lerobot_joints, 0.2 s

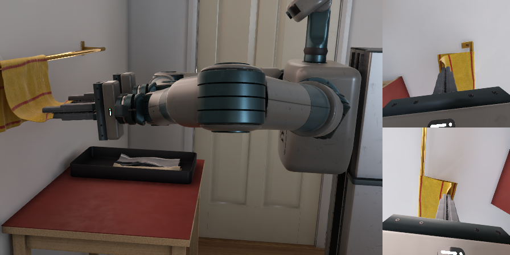R joints 88 -6 -86 100 3 -106 -3, 697 170 339, 100 0 -10, -10 0 -100, 2. L joints 116 63 -121 133 3 -66 12, 697 324 335, 100 0 -9, 9 0 100, 2. Torso joints 623. Base. Camera 276 1257 539, 10 -97 -23, -99 -11 3
{"right_j1.pos": 87.6, "right_j2.pos": -5.8, "right_j3.pos": -86.4, "right_j4.pos": 99.6, "right_j5.pos": 2.6, "right_j6.pos": -105.8, "right_j7.pos": -2.8, "right_grip.pos": 1, "left_j1.pos": 115.6, "left_j2.pos": 62.9, "left_j3.pos": -120.9, "left_j4.pos": 132.9, "left_j5.pos": 2.8, "left_j6.pos": -66.2, "left_j7.pos": 12.1, "left_grip.pos": 2, "t1.pos": 623.1, "forward.pos": 0.0, "left.pos": 0.0, "turn_left.pos": 0.0}

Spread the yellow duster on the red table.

{"right_j1.pos": 89.9, "right_j2.pos": -6.6, "right_j3.pos": -78.6, "right_j4.pos": 101.3, "right_j5.pos": 13.7, "right_j6.pos": -110.2, "right_j7.pos": -6.7, "right_grip.pos": 0, "left_j1.pos": 126.4, "left_j2.pos": 63.1, "left_j3.pos": -121.6, "left_j4.pos": 134.5, "left_j5.pos": 23.7, "left_j6.pos": -64.6, "left_j7.pos": 3.7, "left_grip.pos": 3, "t1.pos": 623.0, "forward.pos": 0.0, "left.pos": 0.1, "turn_left.pos": 0.0}
